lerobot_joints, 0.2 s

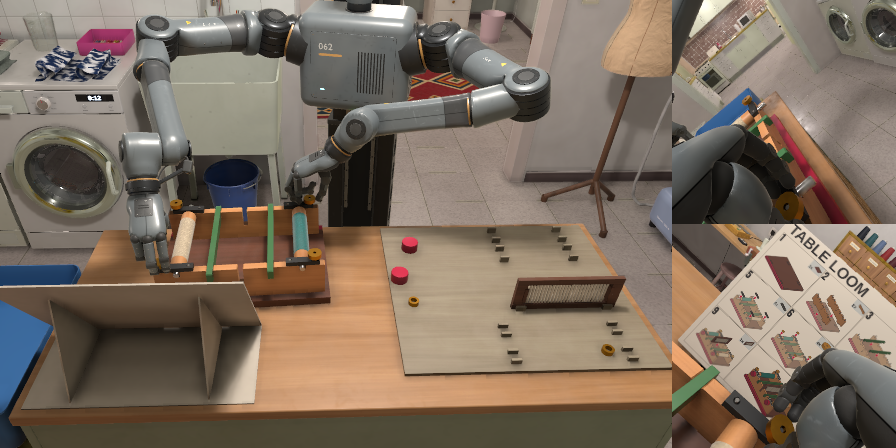R joints 78 72 -93 91 84 -30 20, 695 -279 127, 4 1 -100, 92 38 4, 31, tips 17 23 124, 26 70 125, 6 71 124, -13 40 66. L joints 73 59 -86 135 60 -39 24, 404 -47 128, 1 -4 -100, -23 97 -4, 30, tips 17 -23 124, 26 -70 125, 6 -70 125, -13 -40 67. Torso joints 703. Base. Camera 1439 228 839, -79 -16 -60, -21 98 1
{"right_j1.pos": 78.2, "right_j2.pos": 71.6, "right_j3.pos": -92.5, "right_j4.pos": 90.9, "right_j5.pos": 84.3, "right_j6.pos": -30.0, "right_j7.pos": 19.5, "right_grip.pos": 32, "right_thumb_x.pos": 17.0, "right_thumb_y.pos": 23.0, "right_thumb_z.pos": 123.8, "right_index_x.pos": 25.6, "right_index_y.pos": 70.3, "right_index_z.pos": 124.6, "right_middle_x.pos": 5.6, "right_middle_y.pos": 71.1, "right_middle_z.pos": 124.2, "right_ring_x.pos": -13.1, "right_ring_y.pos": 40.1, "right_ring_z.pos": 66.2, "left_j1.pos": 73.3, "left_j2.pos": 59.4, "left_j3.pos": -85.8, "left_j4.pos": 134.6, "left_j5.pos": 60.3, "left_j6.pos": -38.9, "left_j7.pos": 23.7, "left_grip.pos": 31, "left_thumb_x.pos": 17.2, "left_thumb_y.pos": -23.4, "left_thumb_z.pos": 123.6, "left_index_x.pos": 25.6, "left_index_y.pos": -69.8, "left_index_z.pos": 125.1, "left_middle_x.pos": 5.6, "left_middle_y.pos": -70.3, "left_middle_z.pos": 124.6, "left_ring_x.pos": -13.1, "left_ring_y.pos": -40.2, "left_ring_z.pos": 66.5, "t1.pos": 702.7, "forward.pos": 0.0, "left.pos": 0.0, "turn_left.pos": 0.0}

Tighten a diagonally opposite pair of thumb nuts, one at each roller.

{"right_j1.pos": 78.2, "right_j2.pos": 71.6, "right_j3.pos": -93.1, "right_j4.pos": 91.5, "right_j5.pos": 80.2, "right_j6.pos": -30.1, "right_j7.pos": 25.5, "right_grip.pos": 24, "right_thumb_x.pos": 17.0, "right_thumb_y.pos": 28.0, "right_thumb_z.pos": 123.8, "right_index_x.pos": 25.7, "right_index_y.pos": 65.6, "right_index_z.pos": 124.6, "right_middle_x.pos": 5.6, "right_middle_y.pos": 67.1, "right_middle_z.pos": 124.2, "right_ring_x.pos": -13.1, "right_ring_y.pos": 40.1, "right_ring_z.pos": 66.3, "left_j1.pos": 74.6, "left_j2.pos": 59.4, "left_j3.pos": -86.2, "left_j4.pos": 133.9, "left_j5.pos": 64.4, "left_j6.pos": -37.7, "left_j7.pos": 19.1, "left_grip.pos": 24, "left_thumb_x.pos": 17.2, "left_thumb_y.pos": -26.4, "left_thumb_z.pos": 123.6, "left_index_x.pos": 25.1, "left_index_y.pos": -64.3, "left_index_z.pos": 124.6, "left_middle_x.pos": 5.6, "left_middle_y.pos": -65.3, "left_middle_z.pos": 124.5, "left_ring_x.pos": -13.1, "left_ring_y.pos": -40.2, "left_ring_z.pos": 66.2, "t1.pos": 702.8, "forward.pos": 0.0, "left.pos": 0.0, "turn_left.pos": 0.0}
